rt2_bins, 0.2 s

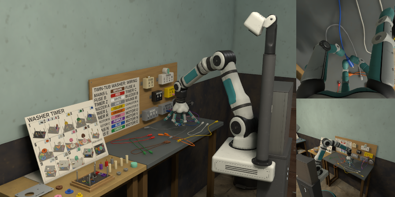R 510 -290 43, 2 -7 -100, -17 98 -8, 21, tips 0 -17 133, 107 -35 134, 12 15 134, -12 15 134, -109 -35 133. Base. Camera -268 1811 721, 42 -88 -22, -90 -43 0

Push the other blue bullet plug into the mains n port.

0 129 128 131 128 128 128 226 128 128 128 130 127 126 127 127 128 129 128 127 129 128 129 128 128 128
